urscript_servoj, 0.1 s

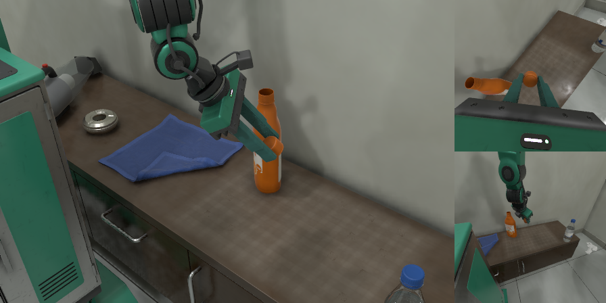R joints -52 55 8 119 6 -30 -152, 593 485 224, 31 50 -81, 52 -80 -30, 38. Camera 1115 -143 797, -58 57 -58, 73 68 -6
servoj([-0.9115, 0.9646, 0.1413, 2.0762, 0.0985, -0.5277, -2.6564])
rq_move(179)

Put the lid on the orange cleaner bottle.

servoj([-0.9554, 0.8710, 0.1673, 2.1176, 0.1123, -0.4730, -2.6533])
rq_move(198)
